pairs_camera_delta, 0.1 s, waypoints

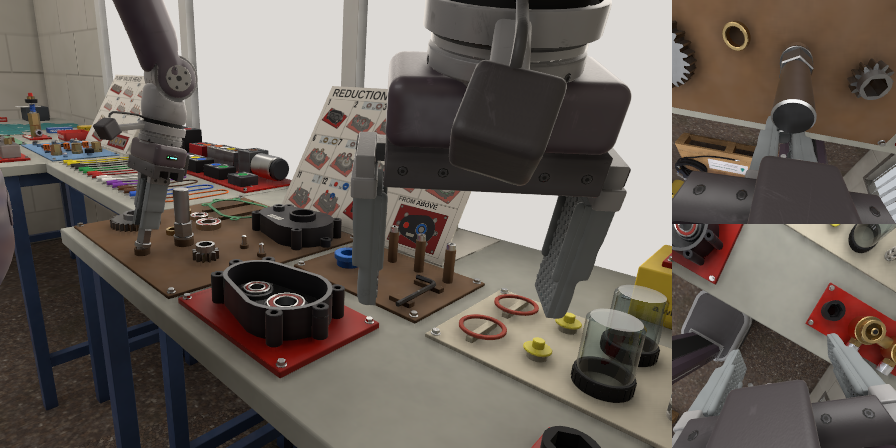R 72 33 273, 0 82 57, 99 6 -9, 94. L -301 -7 750, -22 96 15, 69 27 -67, 16. Base. Camera 1168, 3 -95 -30

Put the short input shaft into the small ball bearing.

R: position x=+0 y=+0 z=-1 rotation rx=+0.0 ry=-0.2 rz=+0.2 | L: position x=+1 y=-9 z=-2 rotation rx=+0.0 ry=+0.0 rz=-0.1 grip=-16 | base forward=+0 left=+0 turn_left=+0.0
